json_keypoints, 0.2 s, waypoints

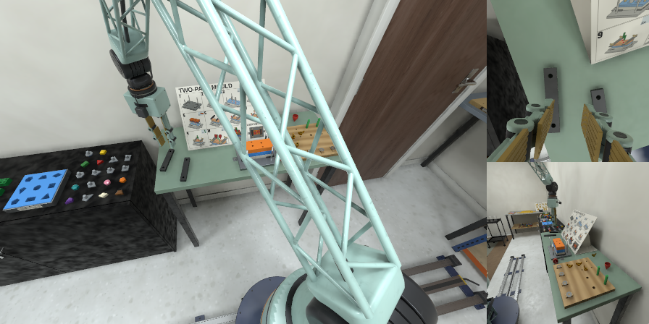R 733 404 128, -1 -2 -100, -45 -89 2, 42. Camera 56 195 726, 63 -13 -76, -20 -98 0
{"arm": {"points": [734.7, 405.9, 248.4, 747.3, 431.3, 127.8, 719.7, 376.1, 129.1]}}

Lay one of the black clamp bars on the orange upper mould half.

{"arm": {"points": [736.7, 427.1, 216.9, 747.9, 456.1, 97.0, 726.5, 398.3, 96.9]}}
